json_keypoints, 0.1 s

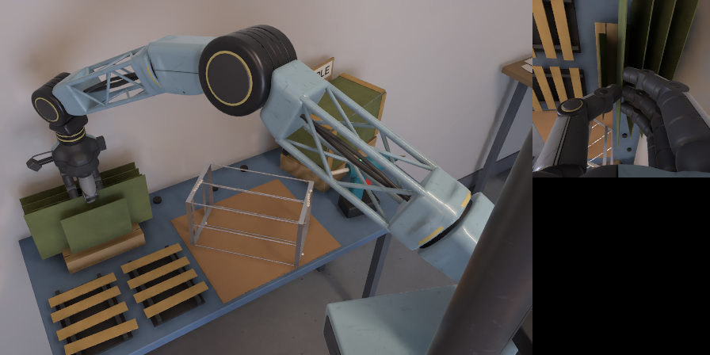R 675 671 186, 8 3 -100, 93 36 9, 0, tips 0 -11 175, 30 9 177, 0 9 177, -30 9 177. Base. Camera -243 426 986, 74 -16 -65, -19 -98 3
{"arm": {"points": [664.9, 667.5, 305.9, 665.4, 667.5, 185.5, 684.0, 674.6, 187.2], "thumb": [0.0, -10.9, 174.7], "index": [30.3, 9.0, 177.2], "middle": [0.0, 8.8, 177.5], "ring": [-30.3, 9.0, 177.1]}, "base": [0.0, 0.0, 0.000]}

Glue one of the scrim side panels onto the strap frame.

{"arm": {"points": [652.8, 663.7, 370.8, 658.0, 665.5, 250.5, 676.5, 672.6, 253.1], "thumb": [0.0, 5.1, 166.5], "index": [30.3, 1.8, 174.0], "middle": [0.0, -1.0, 173.6], "ring": [-30.3, 1.8, 173.9]}, "base": [-0.1, 0.0, 0.000]}
